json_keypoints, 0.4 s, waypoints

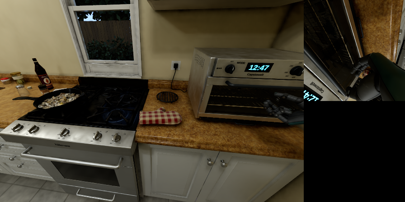R 641 -333 1153, 64 73 24, 30 5 -95, 32, tips 15 23 124, 24 70 126, 6 70 125, -10 40 66, -22 39 60. Base. Head 16 31. Camera 140 20 1383, 82 24 -52, 28 -96 0
{"arm": {"points": [564.6, -420.8, 1124.5, 633.7, -334.5, 1178.1, 649.1, -331.7, 1128.4], "thumb": [14.8, 23.1, 124.3], "index": [23.8, 70.1, 125.8], "middle": [5.9, 70.4, 125.3], "ring": [-10.1, 40.3, 66.1], "little": [-21.5, 38.9, 60.0]}, "base": [0.0, 0.0, 0.000], "head": [0.280, 0.544]}

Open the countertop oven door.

{"arm": {"points": [584.6, -422.8, 1131.9, 653.8, -336.5, 1184.6, 668.7, -333.8, 1136.8], "thumb": [14.6, 23.3, 124.5], "index": [23.7, 69.1, 125.8], "middle": [5.9, 69.4, 125.3], "ring": [-10.1, 40.4, 65.8], "little": [-20.8, 38.9, 59.5]}, "base": [0.0, 0.1, 0.000]}
